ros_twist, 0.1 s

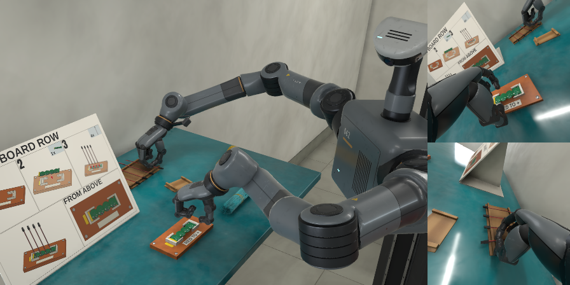R 617 -421 14, -6 15 -99, 92 40 1, 0, tips 17 39 107, 24 49 109, 6 44 66, -13 42 59. L 520 -37 65, 3 -2 -100, -88 48 -4, 21, tips 17 -20 107, 26 -72 109, 6 -44 74, -13 -40 66. Camera 636 983 764, -14 -90 -42, -99 13 5

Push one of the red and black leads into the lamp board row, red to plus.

right_twist: {linear: {x: -0.059, y: 0.037, z: 0.002}, angular: {x: -0.01, y: -0.04, z: 0.00}}
right_gripper: {position: 0.000}
right_thumb: {thumb_x: 0.000, thumb_y: 0.000, thumb_z: 0.000}
right_index: {index_x: 0.000, index_y: 0.000, index_z: 0.000}
right_middle: {middle_x: 0.000, middle_y: 0.000, middle_z: 0.000}
right_ring: {ring_x: 0.000, ring_y: 0.000, ring_z: 0.000}
left_twist: {linear: {x: 0.000, y: 0.000, z: 0.000}, angular: {x: 0.00, y: 0.00, z: 0.00}}
left_gripper: {position: 0.021}
left_thumb: {thumb_x: 0.000, thumb_y: 0.000, thumb_z: 0.000}
left_index: {index_x: 0.000, index_y: 0.000, index_z: 0.000}
left_middle: {middle_x: 0.000, middle_y: 0.000, middle_z: 0.000}
left_ring: {ring_x: 0.000, ring_y: 0.000, ring_z: 0.000}
